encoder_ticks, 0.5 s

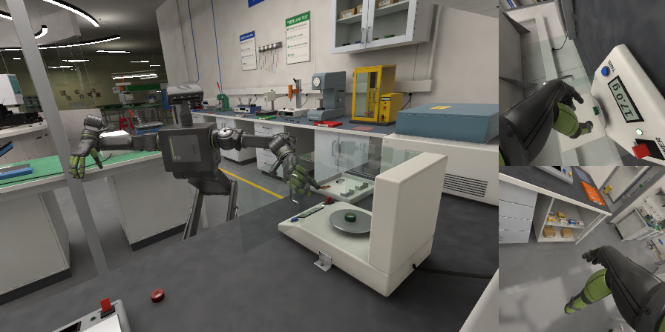R joints 98 78 -64 126 -96 92 -133, 397 -310 979, 0 0 -100, 100 0 0, 96, tips 15 -12 123, 21 106 124, 4 106 125, -13 107 122, -28 104 102. L joints 62 79 -48 88 43 -46 -28, 564 621 961, 38 80 -46, -91 42 -1, 27, tips 15 -18 124, 15 -75 125, 7 -44 74, -10 -41 66, -21 -40 59. Torso joints 261. Camera 1293 571 1292, -93 -18 -32, -17 98 -8
3166,2931,1318,3478,955,3090,531,96,15,-12,123,21,106,124,4,106,125,-13,107,122,-28,104,102,2752,2948,1499,3052,2533,1522,1724,27,15,-18,124,15,-75,125,7,-44,74,-10,-41,66,-21,-40,59,261

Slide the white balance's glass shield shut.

3166,2930,1318,3478,954,3090,532,96,15,-12,123,21,106,124,4,106,125,-13,107,122,-28,104,102,2764,2942,1512,3137,2611,1586,1589,15,15,-26,124,15,-68,125,6,-44,74,-10,-41,65,-21,-40,59,261
